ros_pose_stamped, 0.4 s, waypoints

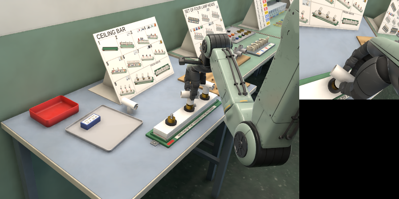R 436 -353 115, -1 0 -100, 62 -78 -1, 22, tips 21 36 148, 31 77 150, 8 76 150, -14 49 71. Base. Camera 57 527 624, 47 -73 -50, -82 -57 7
pose: {position: {x: 0.4359, y: -0.3528, z: 0.1151}, orientation: {x: -0.944, y: -0.330, z: 0.004, w: 0.002}}
gripper: {position: 0.0218}
thumb: {thumb_x: 0.0209, thumb_y: 0.0357, thumb_z: 0.1484}
index: {index_x: 0.0305, index_y: 0.0771, index_z: 0.1497}
middle: {middle_x: 0.0077, middle_y: 0.0760, middle_z: 0.1499}
ring: {ring_x: -0.0136, ring_y: 0.0494, ring_z: 0.0709}
base: {forward: 0.0000, left: 0.0000, turn_left: 0.000}

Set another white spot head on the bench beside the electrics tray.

pose: {position: {x: 0.4355, y: -0.3532, z: 0.1196}, orientation: {x: -0.858, y: -0.513, z: 0.001, w: 0.001}}
gripper: {position: 0.0072}
thumb: {thumb_x: 0.0238, thumb_y: 0.0715, thumb_z: 0.1335}
index: {index_x: 0.0283, index_y: 0.0592, index_z: 0.1437}
middle: {middle_x: 0.0069, middle_y: 0.0580, middle_z: 0.1418}
ring: {ring_x: -0.0137, ring_y: 0.0511, ring_z: 0.0671}
